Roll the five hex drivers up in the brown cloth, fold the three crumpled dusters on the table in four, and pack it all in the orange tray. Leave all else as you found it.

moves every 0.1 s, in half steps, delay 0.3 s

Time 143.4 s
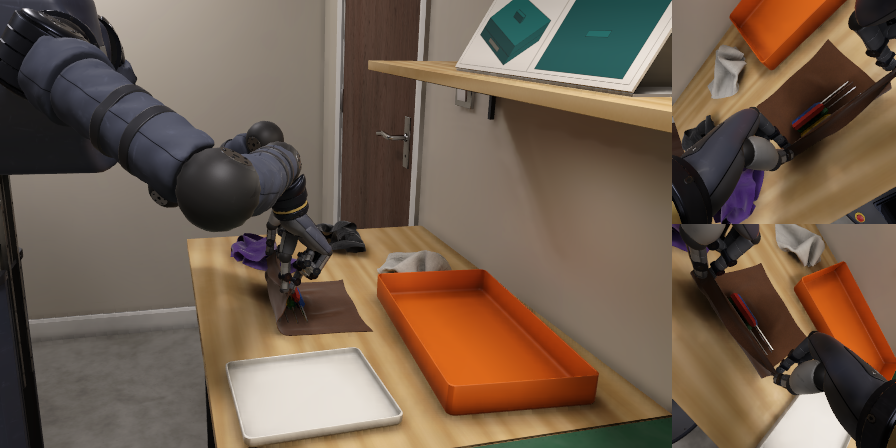C516 R484605516471594481577535553000t515538626i518553626m506545563r490543556l478542551e470542432 L472605562460591494410459487000t514461625i516447626m506455563r490457556l478458551e410584605

R504488500 L502488500
R502488498 L502488500
R500492498 L502490500
R500494500 L500492500
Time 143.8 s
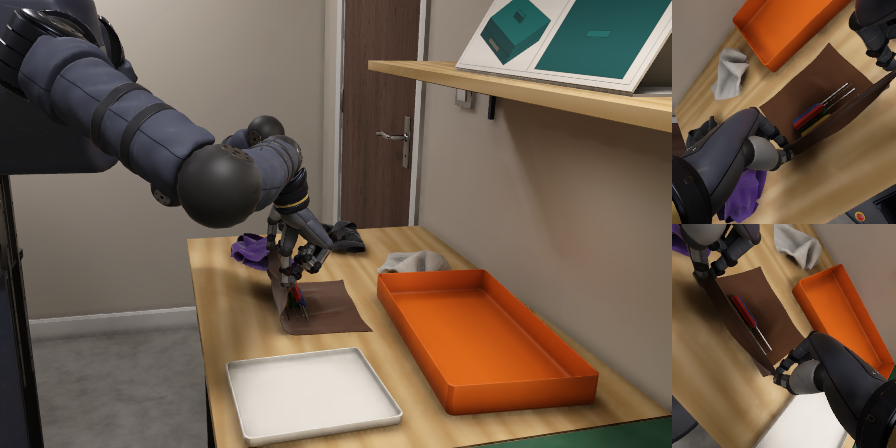C516 R484602516472594481577534553000t515538626i518553626m506545563r490543556l478542551e471541432 L473602562460591494410459487000t514461625i516447626m506455563r490457556l478458551e412583605

hold
hold
hold
hold
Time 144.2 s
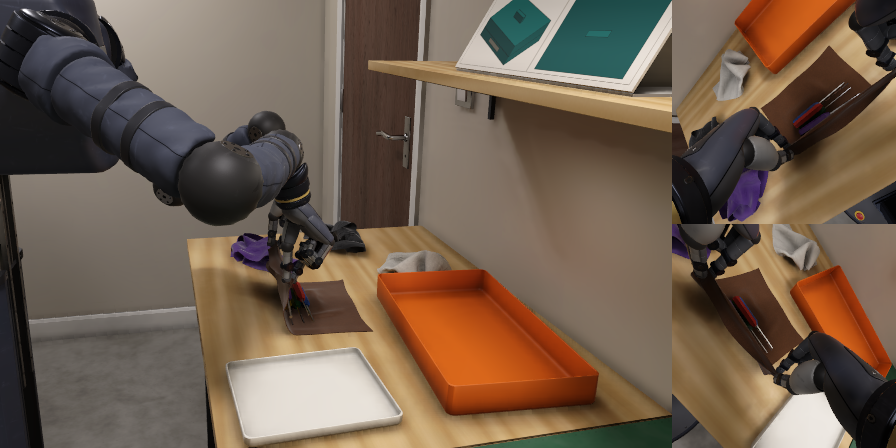C516 R484600516471594481577534553000t515538626i518553626m506545563r490543556l478542551e471541432 L473600562460591494410459487000t514461625i516447626m506455563r490457556l478458551e413583605

hold
hold
hold
hold
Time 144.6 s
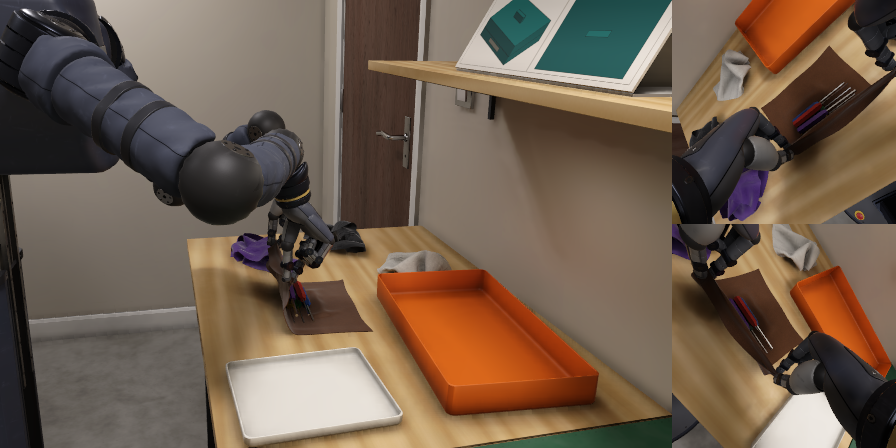C516 R484600516471594481577534553000t515538626i518553626m506545563r490543556l478542551e471541432 L473600562460591494410459487000t514461625i516447626m506455563r490457556l478458551e413583605

hold
R502500500 L502500502
L504500502
R506500500 L506500502
R508502503498502502500 L508502503500500498500
R510504503 L510502505
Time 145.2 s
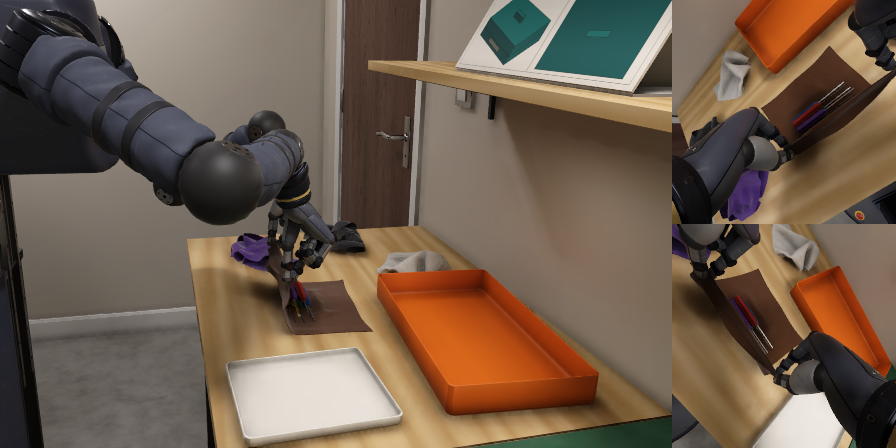C516 R485600516471594481577534553000t515538626i518553626m506545563r490543556l478542551e471541432 L473600563460591494410459487000t514461625i516447626m506455563r490457556l478458551e413583605

R512504505498500502500 L512504507500500498500
R516504505 L516504507500500496500
R518504505498500502500 L518504507
R520506503498500504500 L520506505
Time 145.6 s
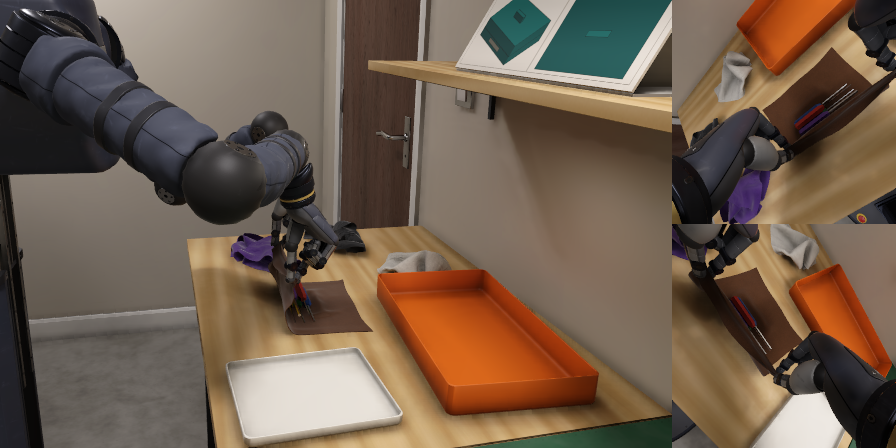C516 R487601517470593480577536552000t515538626i518553626m506545563r490543556l478542551e472541433 L475601563461592494409460487000t514461625i516447626m506455563r490457556l478458551e413582605

R520508503 L520508505
R520508505498500504500 L520508505500500502500
R520510505 L520508505500500504500
R520510503498500502500 L520510505
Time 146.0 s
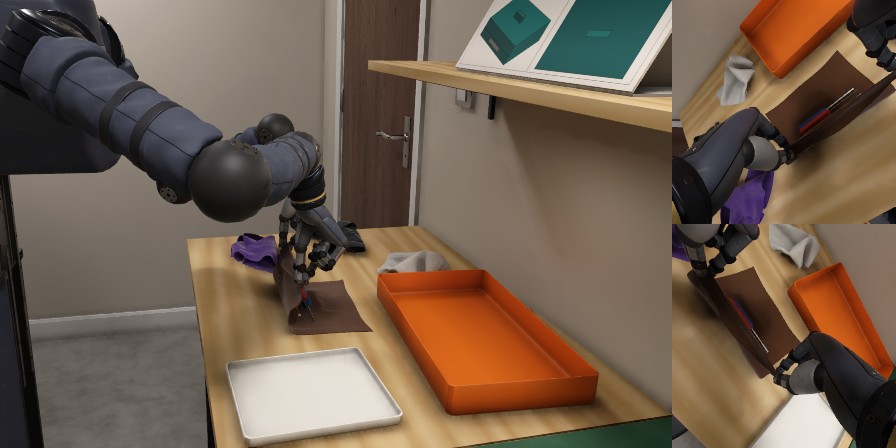C516 R491602518468592478576538552000t515538626i518553626m506545563r490543556l478542551e473541436 L479602565462592494409462486000t514461625i516447626m506455563r490457556l478458551e415582605

R518512503498500502500 L520512505500500502500
R520512503498500502500 L520512505500500502500
R518512503 L518512505500500502500
R518512503500500502500e505498510 L516512505500500502500e511490511
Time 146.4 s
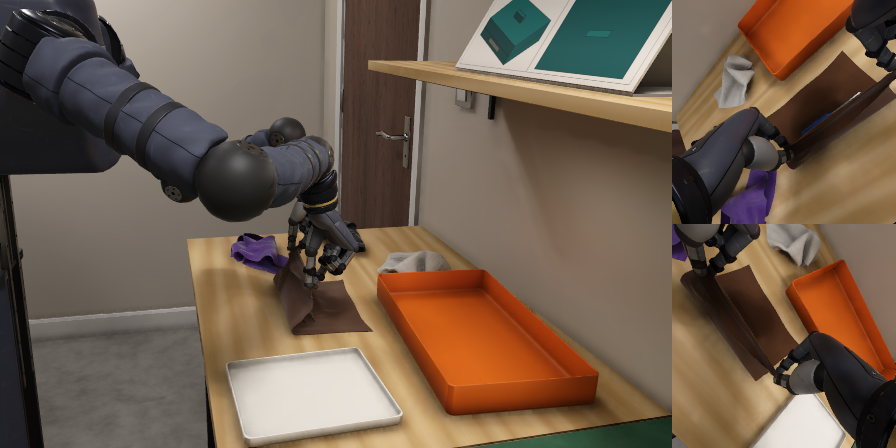C516 R495604519466591477576541551000t515538626i518553626m506545563r490543556l478542551e474542439 L484604566460591494410459487000t514461625i516447626m506455563r490457556l478458551e417580605

R516514503e505498510 L516514505500500502500e513488515
R516516503 L516516505e513488515
R514518503498500502500 L514518505500500502500e509492511
R512518503 L512516505e508494507
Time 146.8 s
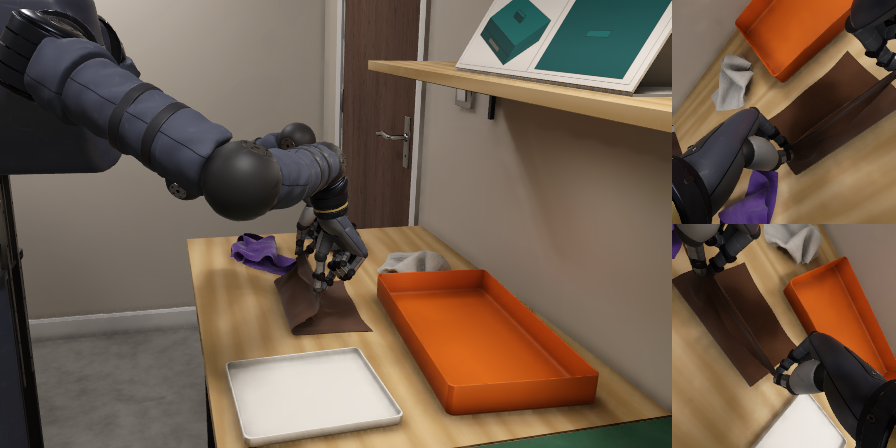C516 R499607520465591477575542551000t515538626i518553626m506545563r490543556l478542551e475542441 L487607567458591494410458487000t514461625i516447626m506455563r490457556l478458551e420579606

R512518503 L512518505
R512518501 L510520503500500502500
R510520501500498500500 L508520503
R508522501 L508520503
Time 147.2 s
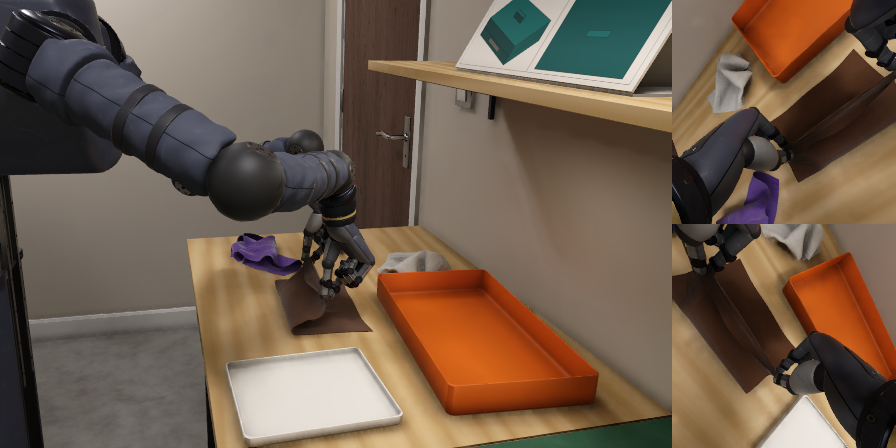C516 R501611521464590476575543550000t515538626i518553626m506545563r490543556l478542551e476543444 L490611567457590494411457487000t514461625i516447626m506455563r490457556l478458551e422577607

R504522500 L506520502
R504520500 L504522502
R502520500 L502522500
R500522498 L498522500500500498500
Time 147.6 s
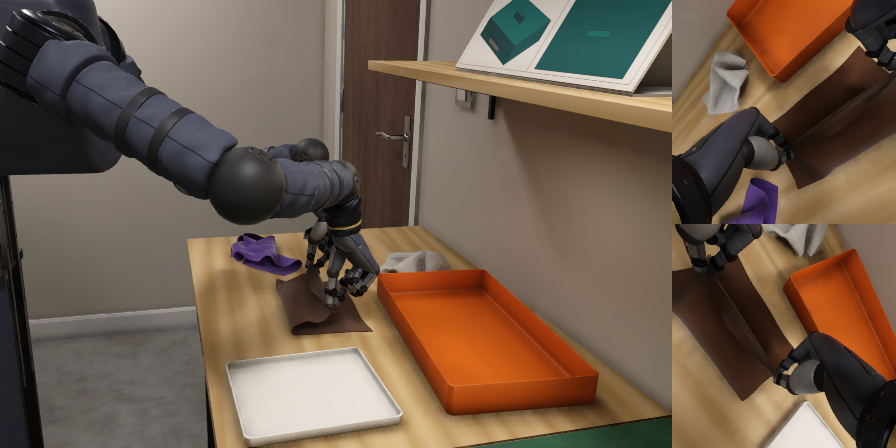C516 R503615521464590475574544551000t515538626i518553626m506545563r490543556l478542551e476545446 L492615568456590494411456487000t514461625i516447626m506455563r490457556l478458551e422577606

R496520498500500498500 L496520500500500496500
R494518498502500496500 L494518500
R494514498 L492514499500500496500
R494512498 L494512500
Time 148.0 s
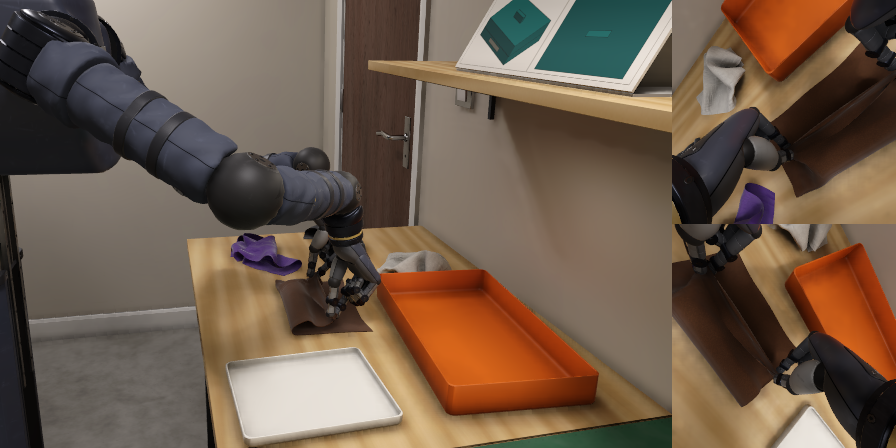C516 R503620521464590475574543551000t515538626i518553626m506545563r490543556l478542551e475547446 L492620568457590494411457487000t514461625i516447626m506455563r490457556l478458551e421578606

R494510498500500498500 L494510500500500498500
R496508498 L496508500
hold
hold
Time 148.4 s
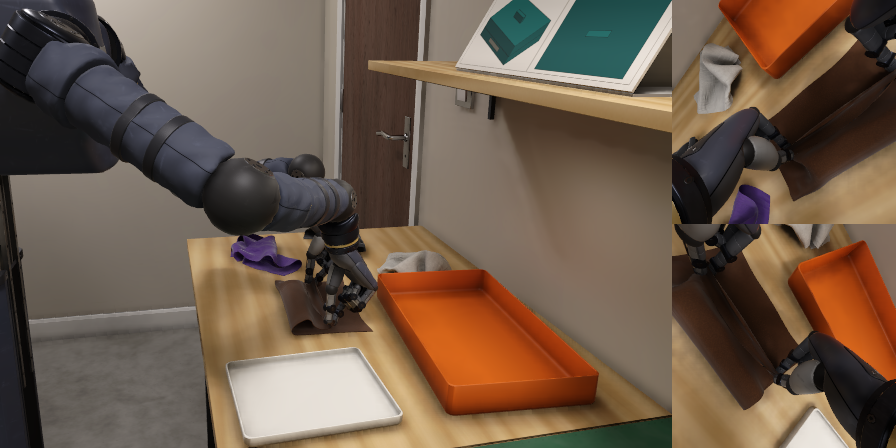C516 R502622521466591476575541551000t515538626i518553626m506545563r490543556l478542551e474548446 L491622568459591494410459487000t514461625i516447626m506455563r490457556l478458551e419579606

R500500500
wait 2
Rt500511496i500490496m500500501r499500501 L500500502500500498500t501489497i501510497m500500501l500500501
R500500498502500498500t500503498i499499499m500499505r499499502l501498502 Lt501498498i500501499m500501505r500500503
Rt500494499i498509500m500501507r500498505l500499504 Lt501507499i499490500m500502508r500504506l501501504
R500500498500500500500t501490499i499512499m500499509r500498508l500498505 Lt500510499i498484501m500500506r500504507l501502505
Rt500489499i499513499 Lt500511500i499486499m500500506r500502506
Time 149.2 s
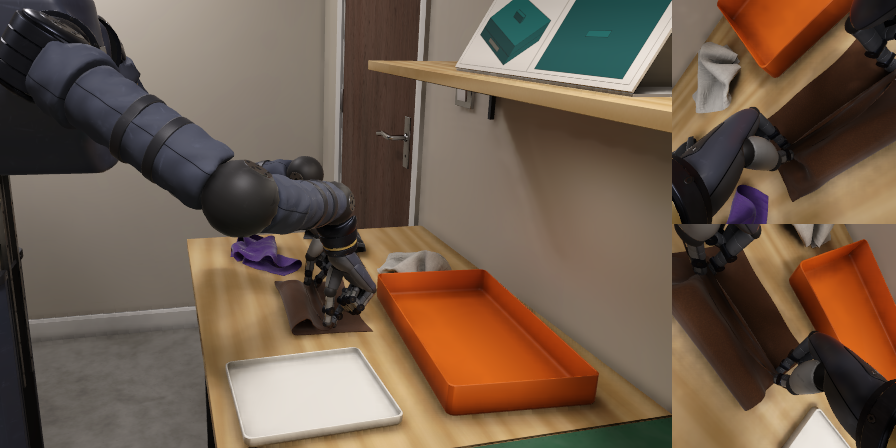C516 R502623521466591477575541552000t515538625i516553626m506545563r490543556l478542551e474549445 L491623568460591494410460487000t514461625i516447626m506455563r490457556l478458551e418580606

R500498502t500494500i499507500m500499504r500499505l500500502 Lt500506500i500494499m500500502r500500504
Rr500500502l501500502 L500500500i499496499m500500502r500500502l500500502
Rm500500501 Li499498500m500500502r500500502
Rr500500501l501500502 Li499498500l500500502
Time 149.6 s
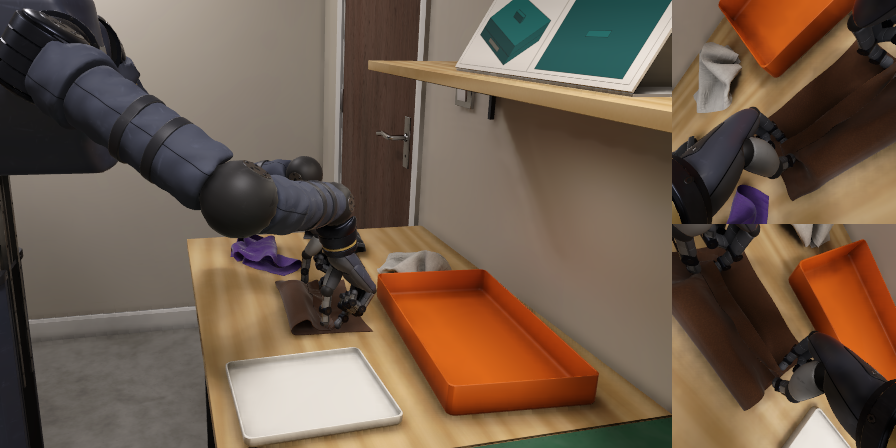C516 R502623521466591477575541552010t515529624i516565625m506544573r490541564l478539556e474549445 L491623568460591494410460487010t515471624i515436625m506456572r490460564l479460556e418580606

Rl500500502 L500498500
R502498498 L500498502t500499500l500501502
Lt500494499i501504499m500500499r500499499l501501500
L502498502t500491498i501508498m500500497r500500497l500500497
Ri500499500 Ll501500497
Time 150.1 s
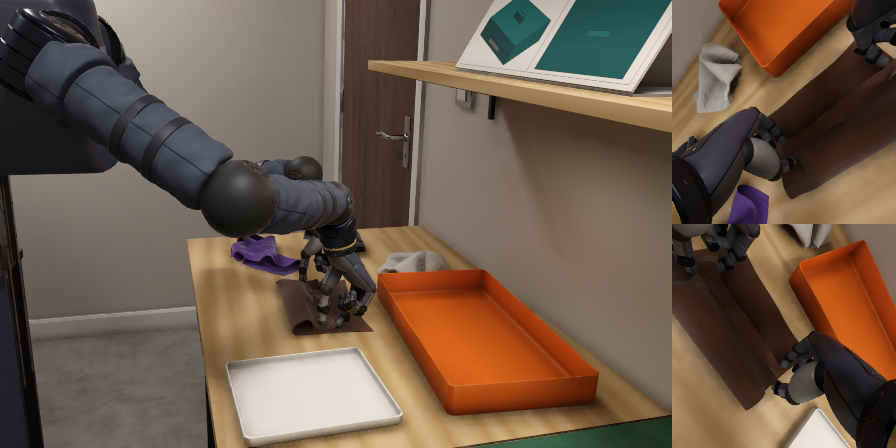C516 R502623521466591477575541552012t515528624i515565625m506544574r490540566l479539559e474549445 L491623568460591494410460487012t515472624i515434625m507456574r490460566l478460559e418580607

Lm500500497r500500497
Li500501500m500500497r500500497l501499498
R500498500 Lt500508502i499494502m500500502r500500502l500500502
Lm500500502r500499503
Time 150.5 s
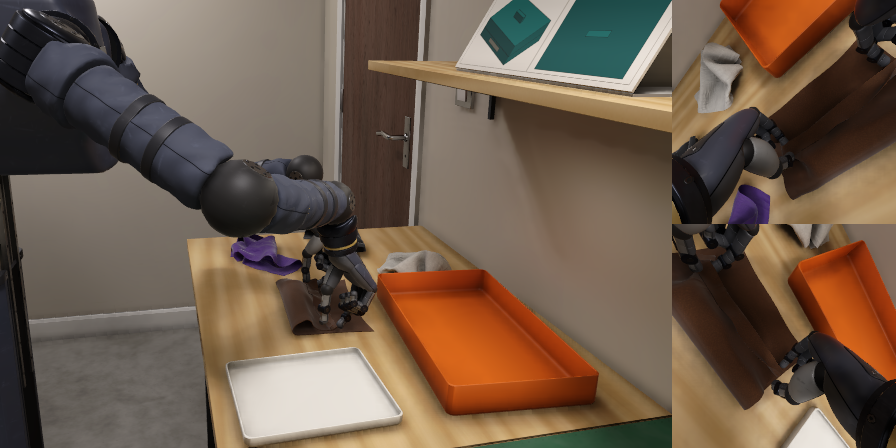C516 R502623520466591477575541552012t515528624i515566626m506544574r490540566l478539559e474548445 L491622568460591494410460487000t515464622i516441623m507456571r490460564l479461557e418580607

Ll500500503
Lm499500502r500500502l500500502
hold
R500498498 L498498502m500500502
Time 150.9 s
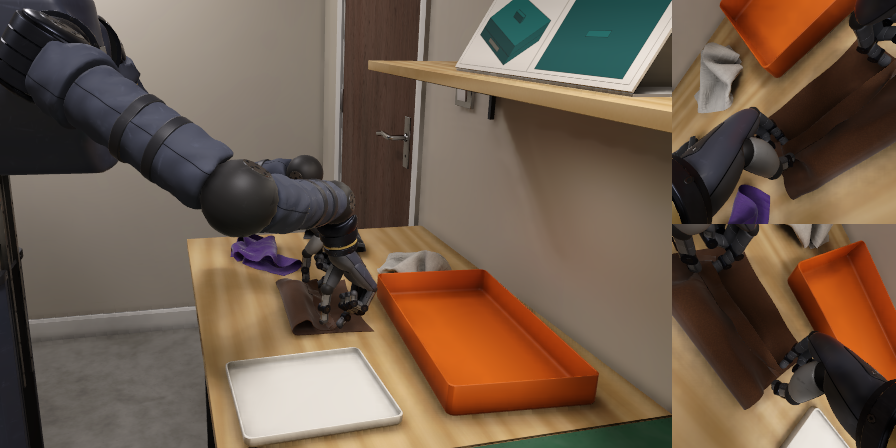C516 R503622520466591477575541552012t515528624i515565626m506544574r490540566l478539559e474548445 L491622568460591494410460487009t515470624i515436625m507456572r490460565l479461558e418580607

R500496498500502498500 L498494502500500498500i500499500m500500501
R500488498502502496500 L500488506500500496500
R502480496504502494500 L499480508500500494500
R502472494507504492500 L497472512501500490500
R502466494507504490500 L495466514503500488500
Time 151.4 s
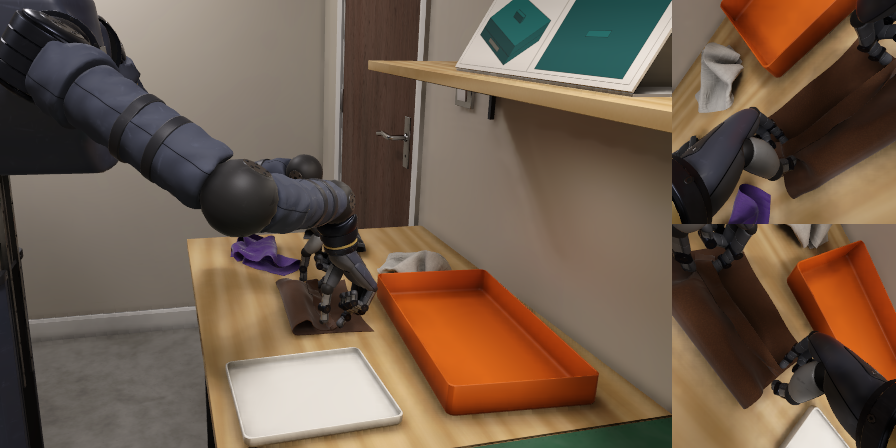C516 R503622520467592477576540551012t515528624i515565626m506544574r490540566l478539559e474548444 L491622568461592494409460487011t515472624i515435625m506457574r490460566l479461560e418580607

R498466498507506488500 L493466520503500488500
R494470502505508488500e497488482 L488468523501502488500
R487478507505510490500 L484472529501506488500
R485480511505510490500 L480474531501506490500
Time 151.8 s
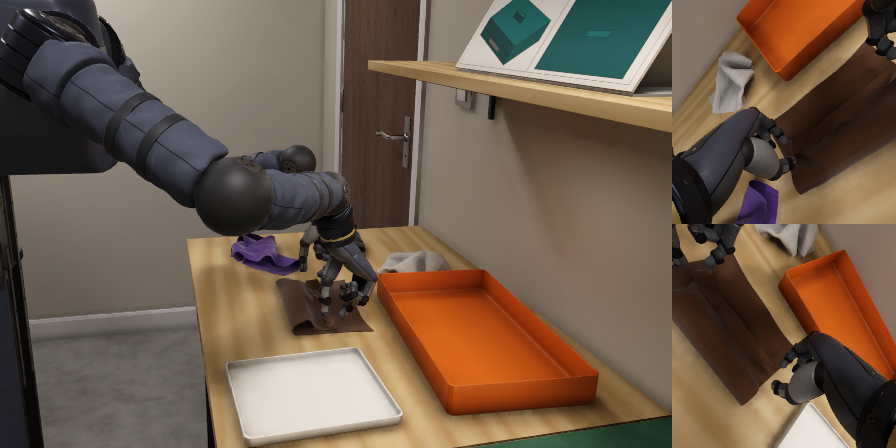C516 R503615519473595482580533551012t515528624i515565626m506544574r490540566l478539559e472546439 L491616571468595495406468486011t515472624i515435625m506456574r490460566l479461560e415579611

R483484513503510490500 L478476533501506490500
R483484513503510490500 L478476533501506490500
R483484515505512490500 L478478533501506490500
R483482515505512490500 L478478533499504490500
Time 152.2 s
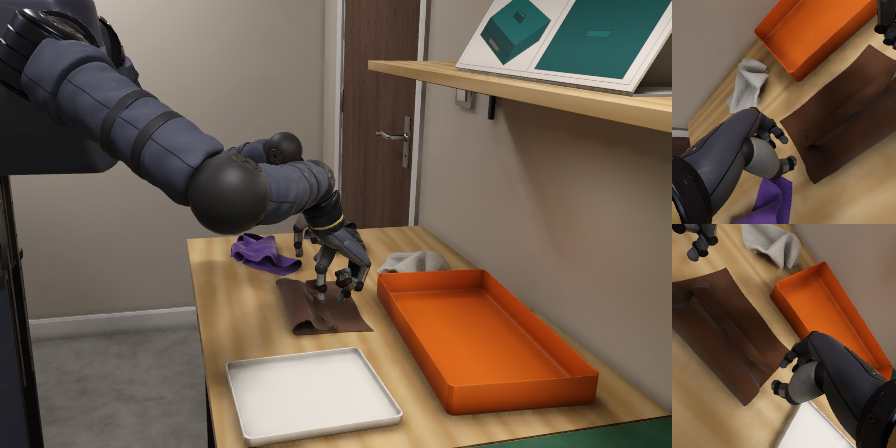C516 R501611521479597488585524546012t515528624i515565626m506544574r490540566l478539559e472546437 L487610577476597497404476489011t515472624i515435625m506456574r490460566l479461560e408579618

R483482515505510490500 L478478533499504488500
R483484513503510490500 L478476533501506488500
R483484513503510490500 L478476533501506490500
R483484513505510490500 L478478533501506490500
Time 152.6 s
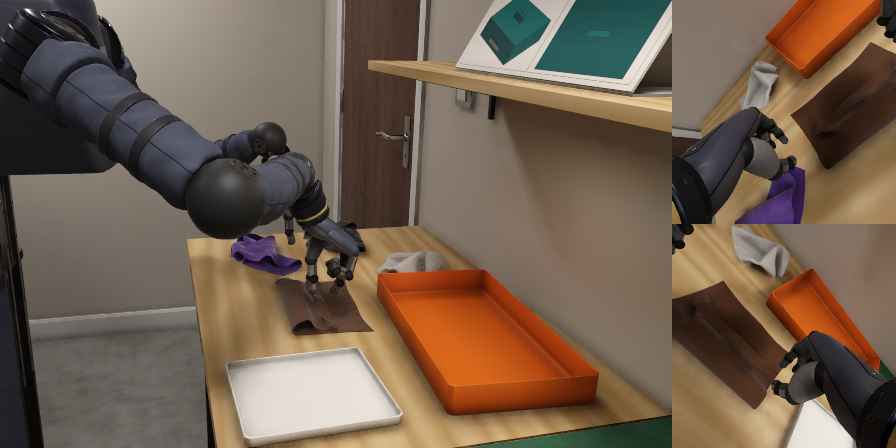C516 R498607524485599492590516539012t515528624i515565626m506544574r490540566l478539559e471547438 L483605584484599498402484493011t515472624i515435625m506456574r490460566l479461560e400577626

R483484515505510490500 L478478531501506490500
R483484515505512490500 L478478531501506490500
R483484513503510490500 L480480529501504490500
R487486509503508492500 L484484525501504492500
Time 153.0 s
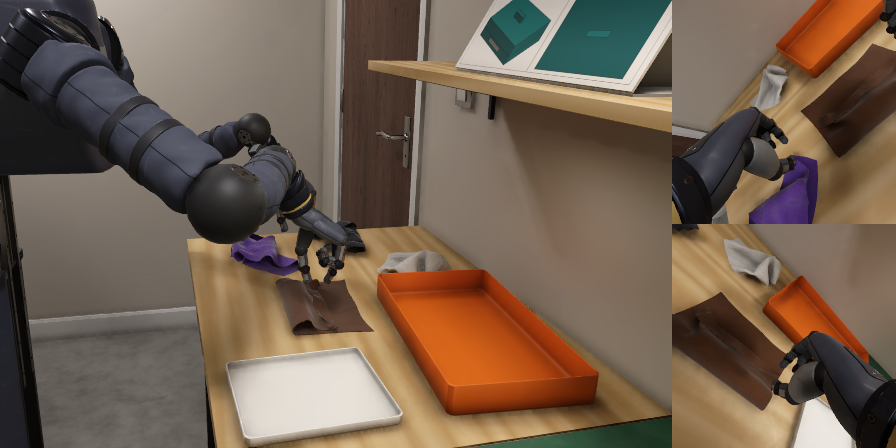C516 R494604527492600496594509533012t515528624i515565626m506544574r490540566l478539559e471550440 L478600591492600499400492497011t515472624i515435625m506456574r490460566l479461560e392574633

R489490507502506494500 L489488519500502494500
R494496504502504496500 L493492512500502496500
R498498502 L496496506
Le497492508
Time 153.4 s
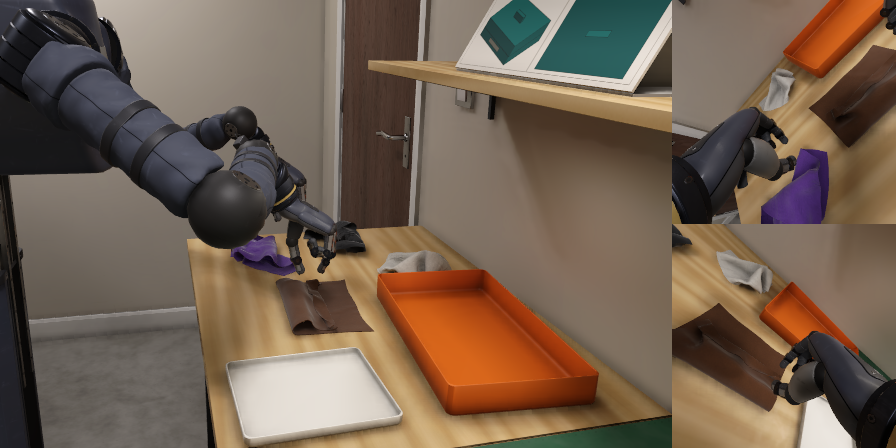C516 R492600530499600499597501526012t515528624i515565626m506544574r490540566l478539559e470552442 L474596597499600500400499501011t515472624i515435625m506456574r490460566l479461560e384570639

hold
hold
hold
Rt500499500i500502500m500500501
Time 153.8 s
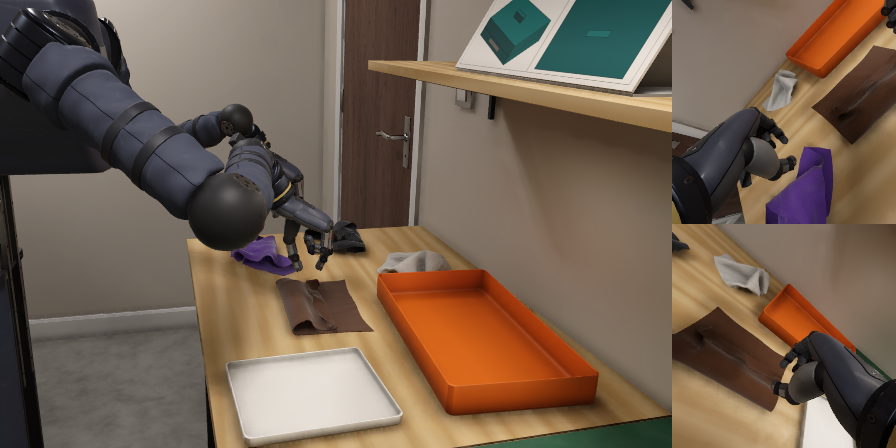C516 R491600530500600500597500525012t515528624i515565626m506544574r490540566l478539559e470552443 L474595598500600500400500501011t515472624i515435625m506456574r490460566l479461560e383568640

Rt499491502i500512502m499501511r500499505l501499501
Rt499477502i502526502m498510532r499501525l502497513
Rt500466500i502530500m497538547r498527550l499509538
Rt501469497i502524497m498559538r496554549l493541547
Ri505516496m500544518r498563527l491562529
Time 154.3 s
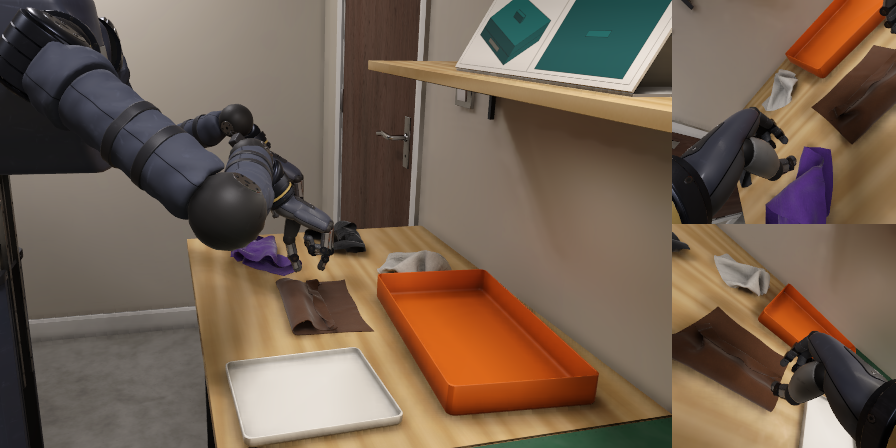C516 R491600530500600500597500525028t514519626i515578628m506544588r490538575l479537563e470552443 L474595598500600500400500501011t515472624i515435625m506456574r490460566l479461560e383568640

Rm501525501r500536507l494554505
Rm500511499r501517498l498529493
Rr500508499l501511495
Rm500504500l501504498
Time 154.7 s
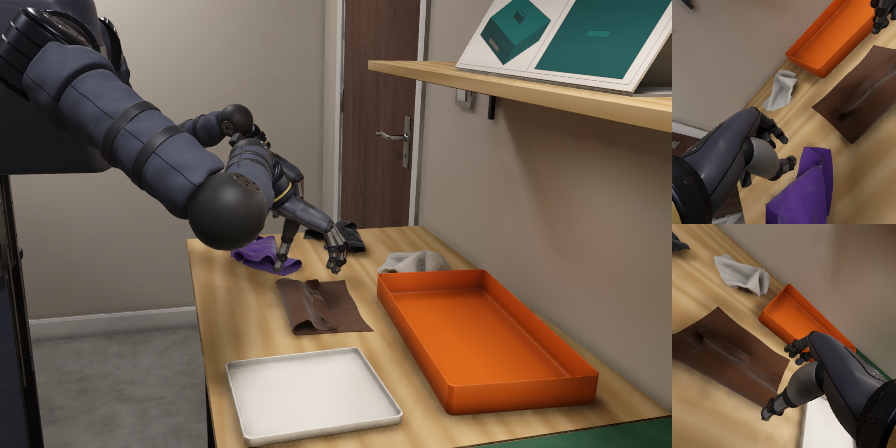C516 R491600530500600500597500525096t515489623i520601626m504599626r487599623l471593607e470552443 L474595598500600500400500501011t515472624i515435625m506456574r490460566l479461560e383568640

Rr500503499
hold
hold
hold
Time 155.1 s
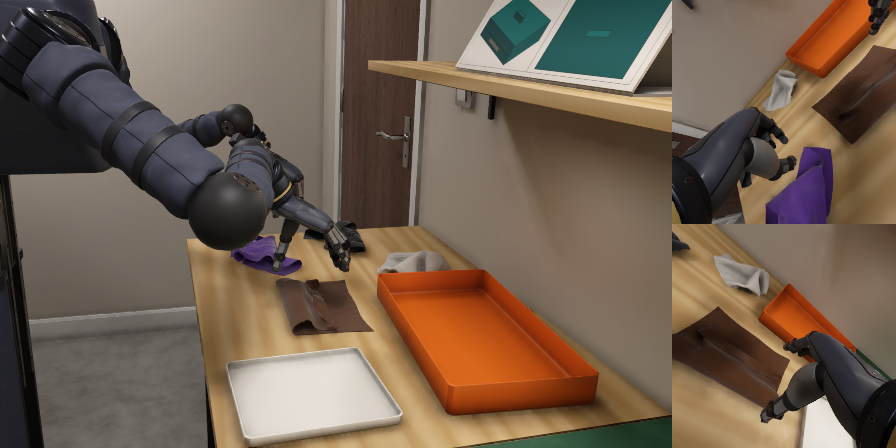C516 R491600530500600500597500525096t516488623i521601626m504606625r487607621l472604602e470552442 L474595598500600500400500501011t515472624i515435625m506456574r490460566l479461560e383568640

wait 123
Rt499510501i500498500m500494500r500494500l500497502 Lt500499500
R500500500500498500500t499516501i500491500m500487500r500487500l500491505 L502500498500502500500t500494499i500504499m500500499r500500498l500500499
R502500498500494500500t500515501m500487500r500487500 L504500498500506500500t500499500i500499500m500500501r499500500l500501500
R504500496500490500500t500512500i500494498m500488500r500487500l500491504e503486490 L506502496500508500500t500501500i500500501m500500501
R506500496500488500500t500513500i500493499m500488500r500487500l501491503 L506504496500510500500m500500501r500500501l500500501
R506500496500484500500t500514500i500489500m500488500r500487500l501491502 L508504495500512500500
R508502497500480500500t500513500i500487500m500488500r500488500l500487501 L511504493500516500500
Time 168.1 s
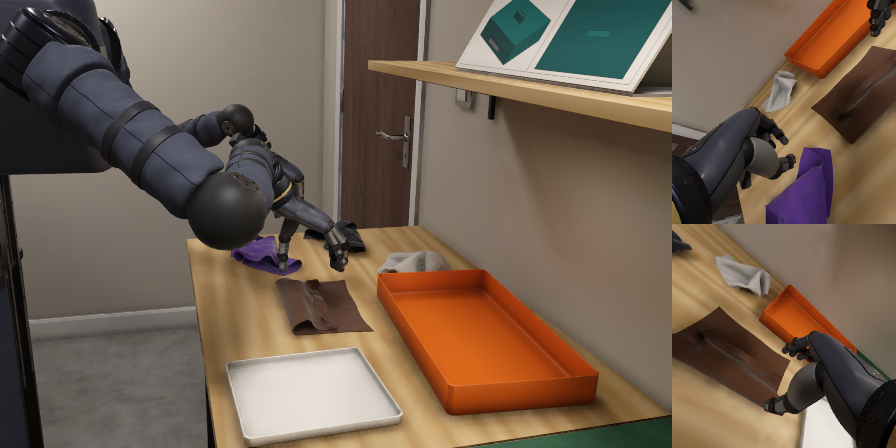C516 R491600530500600500596500528074t515503624i521592626m504593625r488594621l472596607e471551441 L474595598500600500400500504008t515469624i515435625m506457574r490460566l479461559e384568640

R510502497500478500500t500510500i500488500m500488500r500488500l500488500 L513504491500520500500
R512502497500474500500t500509500i500488500m500488500r500488500l500489500 L515506491500522500500
R512502495500472500500t500508500i500488500m500488500r500489500l500489500 L515506491500522500500
R512500495500472500500t500501500i500498500m500499500r500496500l500494500 L517506489500524500500
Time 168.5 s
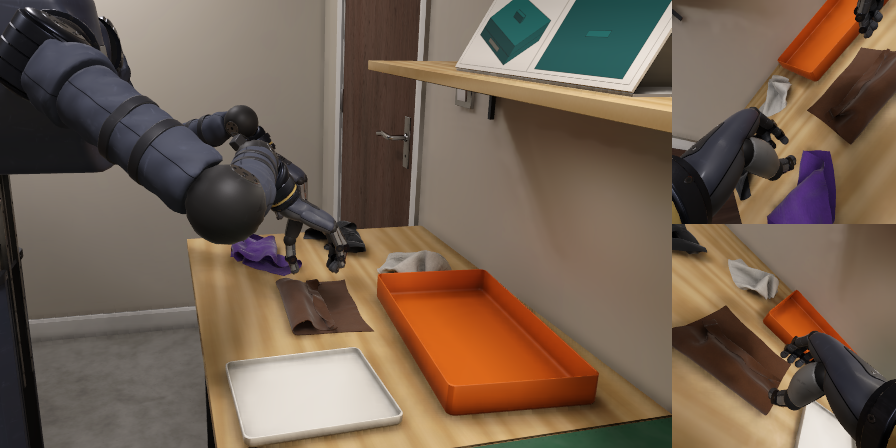C516 R493600529500600500592500540045t515519624i521579625m504578625r488578621l473581609e471548438 L476596597500600500401500514010t515471624i515435626m506457575r490460566l478461560e386567641

R512500495500470500500t501506498i500496499m500499499r500497500l500494500 L517506489500524500500
R512500495500470500500t500499500i500499500m500499500 L517506491500524500500
R513502493500470500500t500504499i500496499 L517508489500524500500
R512502495502472500500t500506499i500495499m500497500e505472486 L517506489500524500500
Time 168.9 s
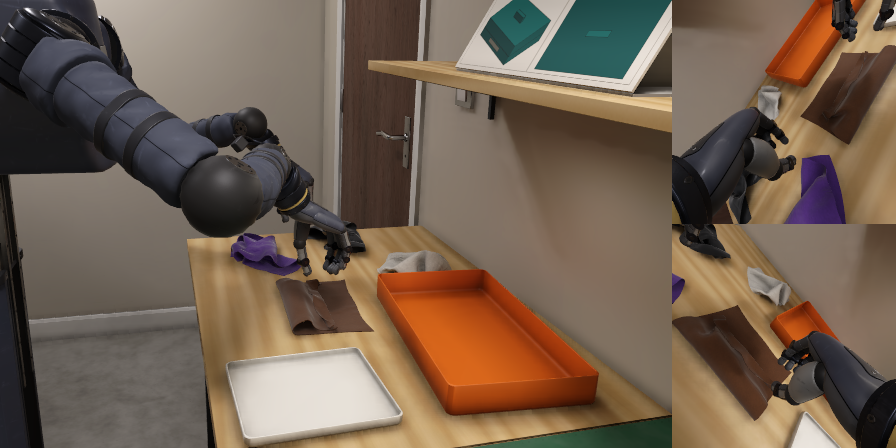C516 R496601529500600499582500558028t515526624i521569626m504568625r488567621l473570609e470544433 L480598595500600500405500531010t515471624i515435626m506457575r490460566l478461560e390566642

R512502495500472500500t500501500i500498500m500498500e507472488 L517506489500524500500
R512502495500470500500t500500501m500499500 L517506491500524500500
R512502495500470500500t500497501 L517506491500524500500
R512500495500470500500t500501500m500499500 L515506489500524500500
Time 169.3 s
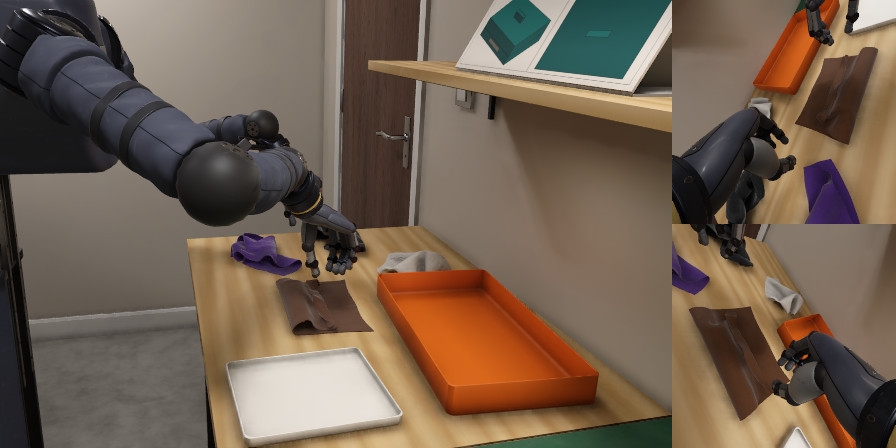C516 R498601527500600500567500574019t515531623i521564624m504566625r488565621l473567609e471538430 L483599592499600501412499548010t515471624i515435626m506457575r490460566l478461560e395565642

R512500495500470500500t500499500 L515506489498524500500
R514502495500472500500 L517506489498524500500
R512502495500472502500 L517508489500524500500
R512500495500470502500m500501500 L517508491502524500500
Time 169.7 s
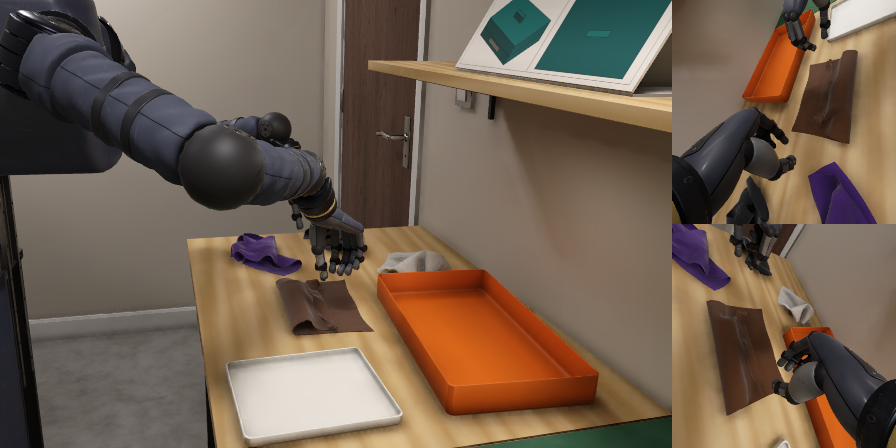C516 R501601527500600499549501587020t515530624i521565625m504565625r488565621l473567609e472534429 L487600590500600501422499563010t515471624i515435626m506457575r490460566l478461560e400564641

R512502495500470500500 L517506491500524500500
R512502495500470500500 L517506489500524500500
R512502495500470500500 L517506489500524500500
R512502495500470500500 L515506489500524500500
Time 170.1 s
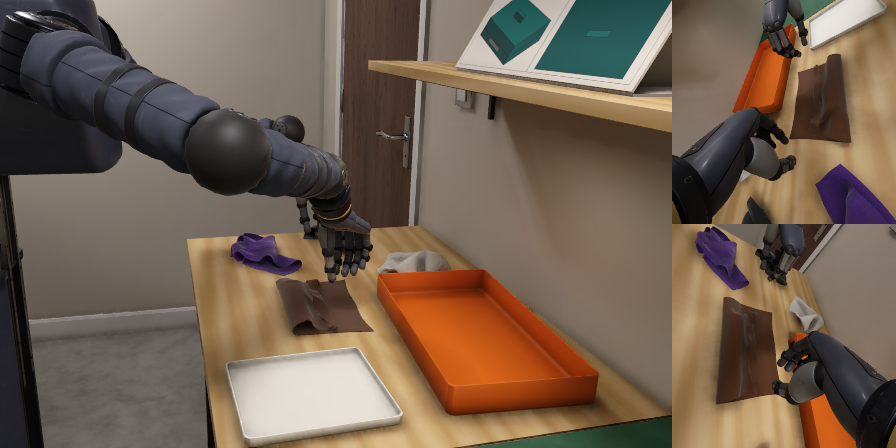C516 R504602525500600499529501596021t515529624i521565625m504565625r488565621l473567609e474531430 L491602588499600501435499576010t515471624i515435626m506457575r490460566l478461560e406564639

R512502495500470500500 L517506489500524500500
R512502497500470500500 L517508489500524500500
R512506497500470500500 L517510489500524500500
R514512497500470500500 L519514487500524500500
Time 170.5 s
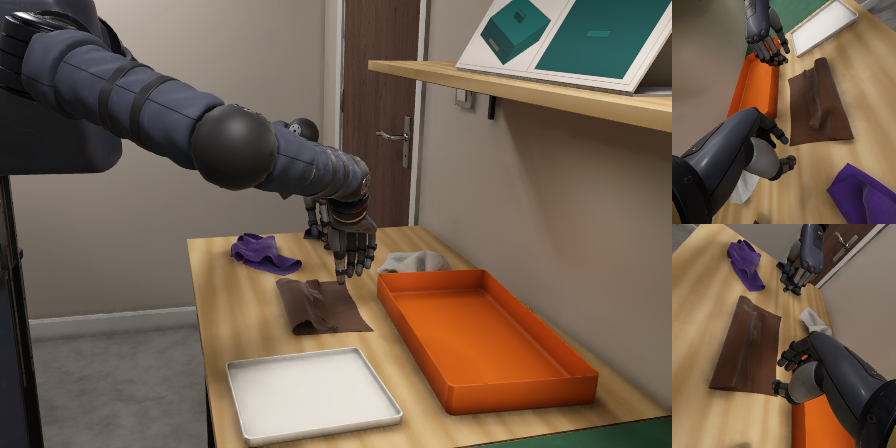C516 R507602524500600499507501600021t515529624i521565625m504565625r488565621l473567609e475531433 L494603586500600501449499586010t515471624i515435626m506457575r490460566l478461560e413564636

R516516499500472500500e510510527 L521516483500524500500
R518522501500474498500 L521522479500524500500
R520530501500476498500 L524524478500522500500
R520536501498478500500 L524528476500522500500
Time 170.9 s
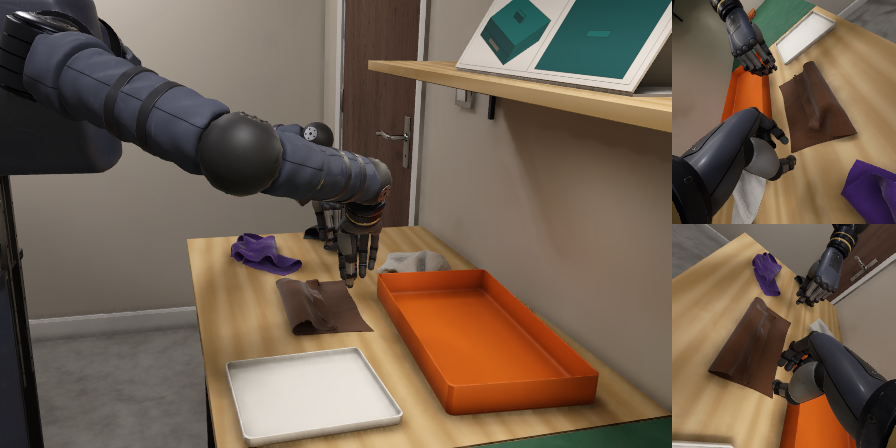C516 R510604524500600499486501599021t515529624i521565625m504565625r488565621l473567609e477534437 L498606583500600501466499594010t515471624i515435626m506457575r490460566l478461560e420563631

R522538504498480500500 L524530476500522500500
R518538503500482500500 L521530479500518500500
R512536503500486500500 L517530485502514500500
R506530500500492498500 L509528493
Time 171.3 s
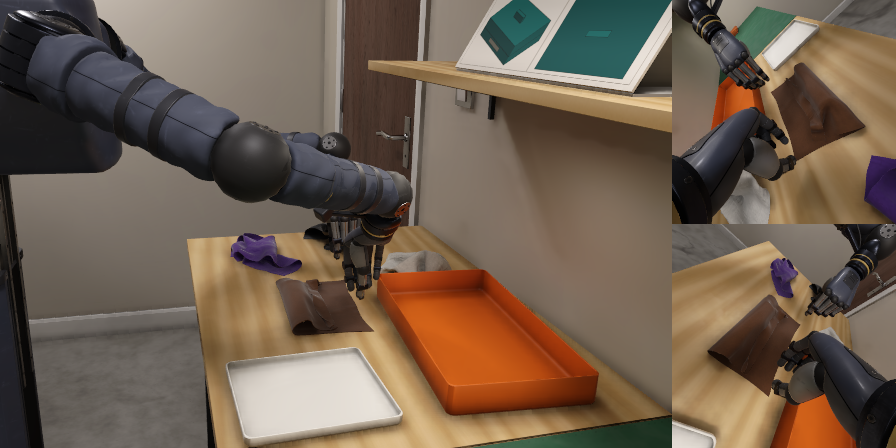C516 R514611524500600499469501595021t515529624i521565625m504565625r488565621l473567609e479538446 L503612578500600501482499598010t515471624i515435626m506457575r490460566l478461560e429563624

R502526500 L502526496
R500522500 L498522500
R500518500 L500516500
R500512500 L500512500
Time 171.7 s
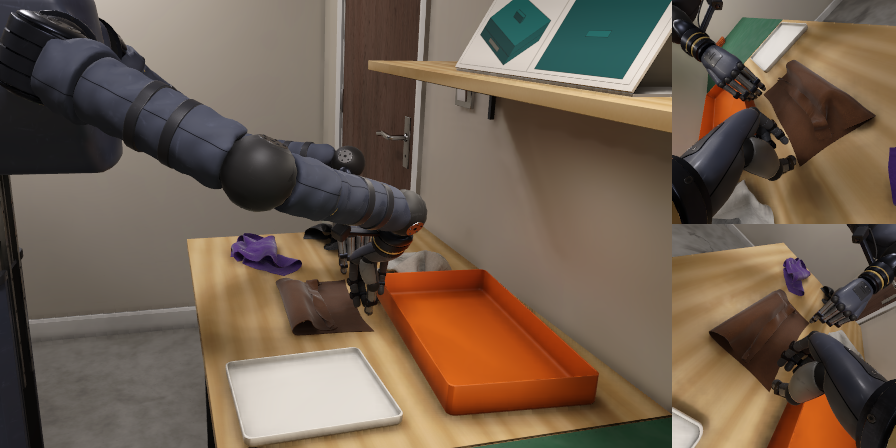C516 R516618525501600499460501592021t515529624i521565625m504565625r488565621l473567609e479543451 L507618576499600501491499600010t515471624i515435626m506457575r490460566l478461560e433563619

R500506500 L500508500
R500502500
L500500500
hold
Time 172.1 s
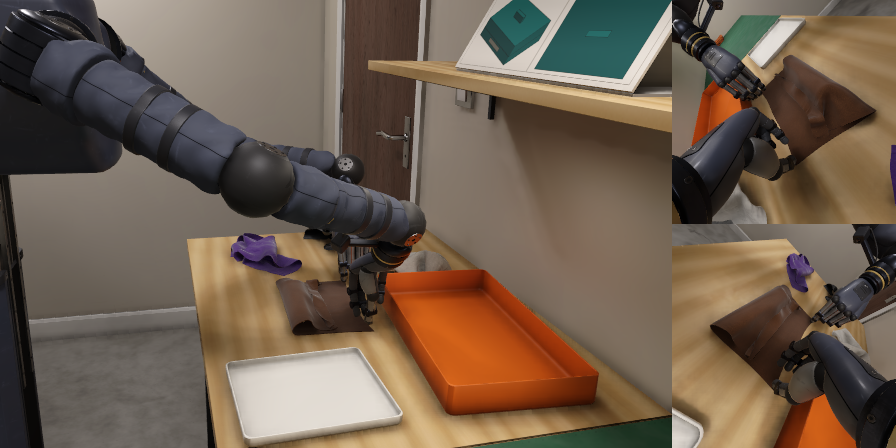C516 R516621525501600499460501592021t515529624i521565625m504565625r488565621l473567609e478544452 L506621576499600501490499600010t515471624i515435626m506457575r490460566l478461560e432564618

hold
R500504502 L500504500
R500508502 L500508500
R500512504 L498510500
R500512504 L500512500
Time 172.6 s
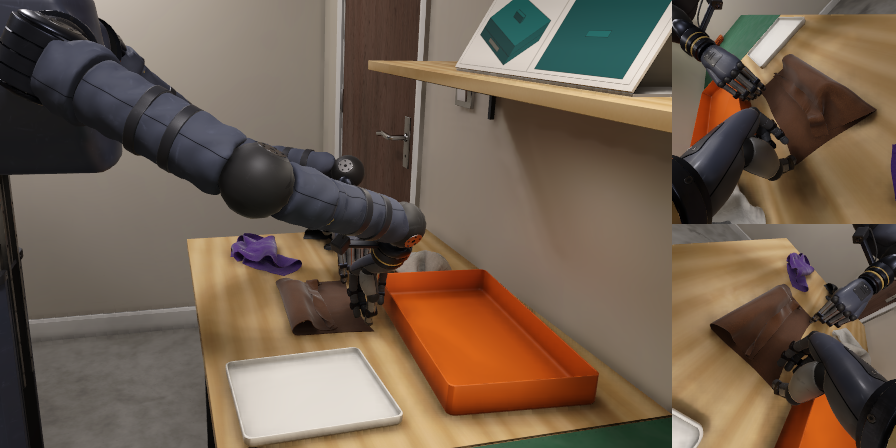C516 R516622525501600499461501592021t515529624i521565625m504565625r488565621l473567609e478544452 L507622576500600501490499600010t515471624i515435626m506457575r490460566l478461560e432564618

R498512504 L500512498
R498510502 L500510498
hold
Rt500503500r500495500l500495500 L498506500500500500500
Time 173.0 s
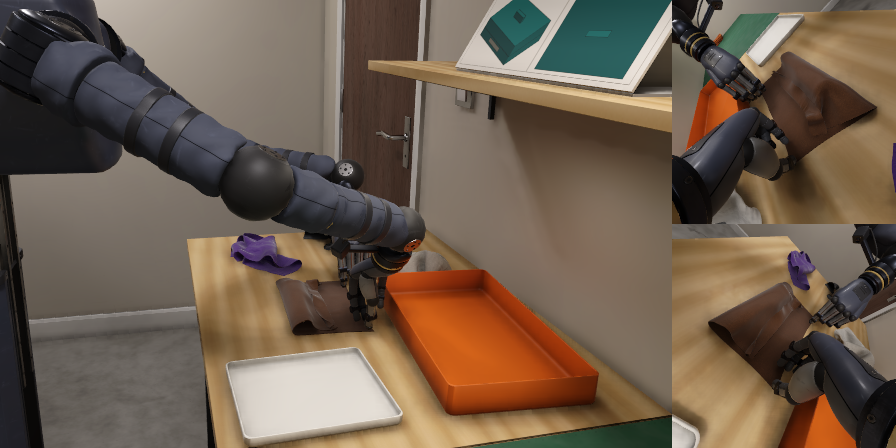C516 R516624526501600499461501592021t515529624i521565625m504565625r488565621l473567609e478546454 L507624576500600501490499600010t515471624i516436626m506457575r490460566l478461560e433564617

Rt501507499i500498500m500499500 Li499498499
Rt501508498i500497499 L500506502
Rm500498499r500498500l500498500
Rt500502500i500498500m500499500
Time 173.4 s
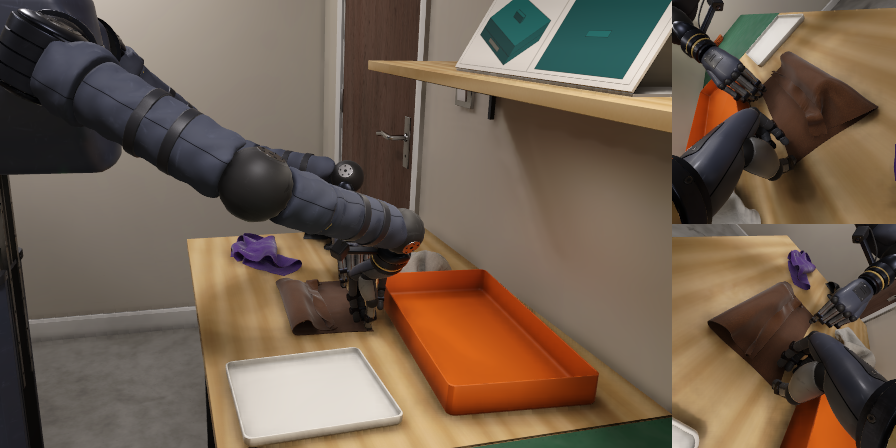C516 R516624526501600499461501592018t515531624i521564625m504565625r488562622l472563609e478546454 L507624575500600501490499600009t515471624i515437625m506457575r490460566l478461560e433564616

Rt499498501i500500501r500499500 Lt500497499i500501500m500500499r500500499l501500499
Lt501493498i501505499m500500497r500500497l501500497
Rt499500500i500499500m500499500r500498500l500499500
Rt500502500l500498500 Lt500496499m500500497r500500497l501500497
Rm500498500 Lt500499500i500502500m500500497r500500497l500500497
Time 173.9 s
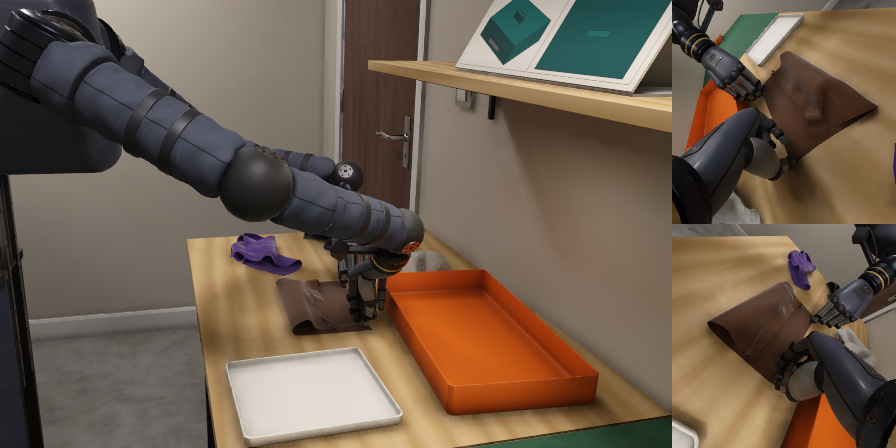C516 R516625526501600499461501592013t515535623i521562625m504563625r488560621l472562609e478546454 L507625576500600501490499600007t515468623i515437624m506456574r490460565l479461559e433564616

Lm500500497r500500497
Rt500501500i500498500r500499500l500499500 Lm500500497r500500497l500500498
Rt500501500m500499500 Li500502500m500500497r500499498l500499498
Rr500499500l500499500 Lt500499500m500500497
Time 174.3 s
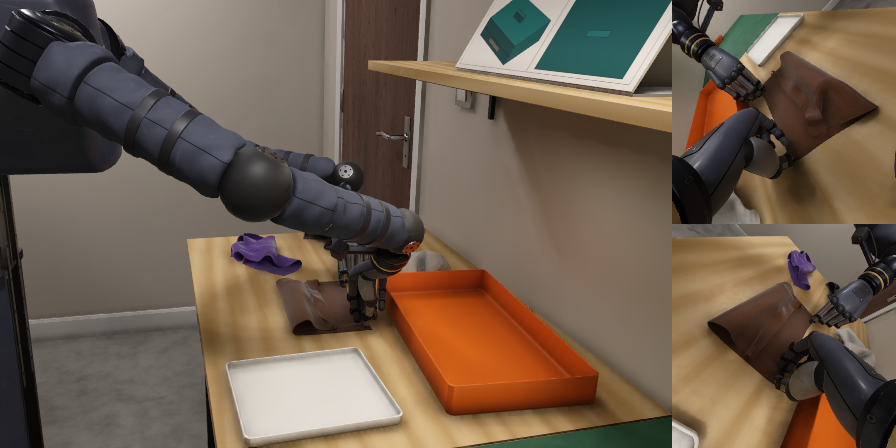C516 R516625526501600499461501592010t515536623i521561625m504562625r488558621l472560609e478546454 L507625575500600501490499600002t516465623i516438624m506456570r490460561l479461555e433564616

Rt500502500i500497500m500499500r500499500 Ll500499499
Rm500499500r500499500l500499500 Li500502499r499499499
Rm500498500r500498500
Rt500502499i500497499l500498500
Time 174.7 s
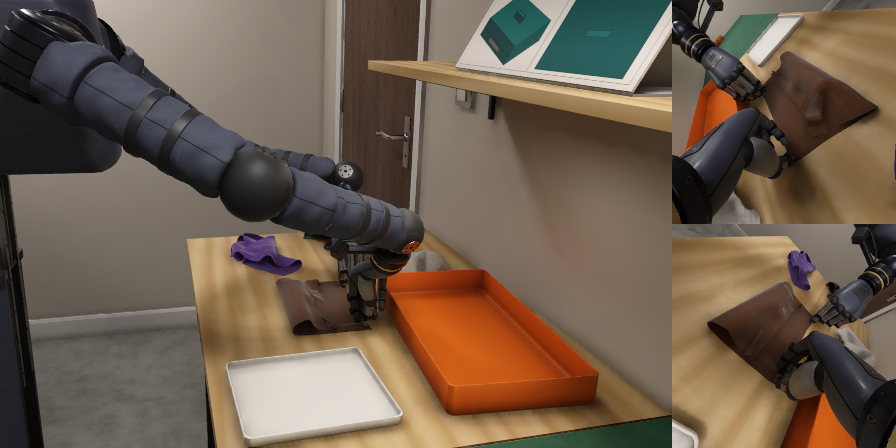C516 R516624526501600499461501592008t515538623i521561625m504561625r488557622l472559609e478546454 L507625575500600501490499600001t516464623i516439625m507456566r490459559l479460553e433564616

Ri500496499m500498500r500498500 Lr500499500
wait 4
Rt500505499i500495499m500498500 Lt500496499i501506499
Rt500506498i500494498m500498499 L500502502t500494498i501508498m500499498r500499498l500499499
Rt500506498m500498499
Ri500495498m500498499r500499500l500499500 Lm500499498r500499498l500499498
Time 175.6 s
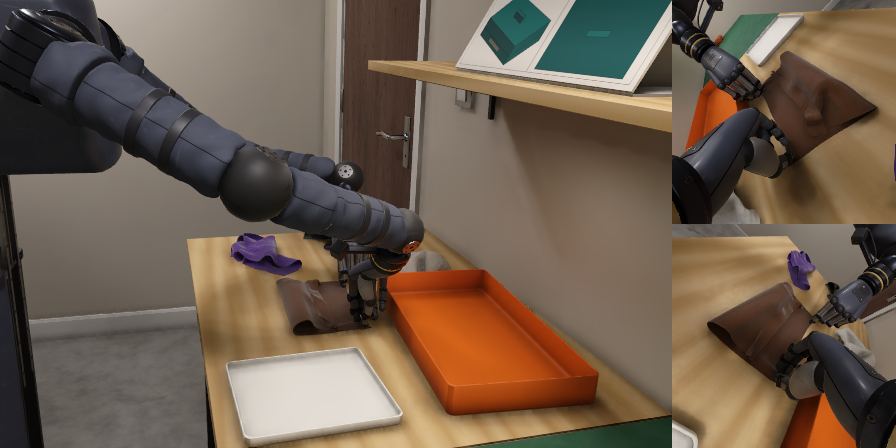C516 R516624526501600499461501592004t516540623i521559625m504558625r488554622l472556609e478546454 L507625575500600501490499600000t516463622i516439624m507456566r490458559l478459553e433564616

Rt500503499 Lt500498500
Lm500500499
Lr500500499
Lt500498500i500503500
hold
Lt500497499
